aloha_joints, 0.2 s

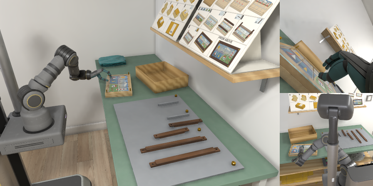R joints -27 49 43 104 56 -97 -45, 457 339 69, 75 -12 -65, 65 -10 76, 20, tips 13 23 104, 17 56 106, 4 55 106. Torso joints 438. Base. Camera 362 -1012 631, 20 87 -45, 97 -24 -3
[-0.479, 0.861, 0.746, 1.810, 0.984, -1.690, -0.783, 0.25, 0.013, 0.023, 0.104, 0.017, 0.056, 0.106, 0.004, 0.055, 0.106, 0.438, 0.000, 0.000, 0.000]

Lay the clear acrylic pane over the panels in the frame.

[-0.498, 0.880, 0.742, 1.776, 0.982, -1.692, -0.796, 0.25, 0.013, 0.023, 0.104, 0.017, 0.056, 0.106, 0.004, 0.055, 0.106, 0.438, 0.000, 0.000, 0.000]
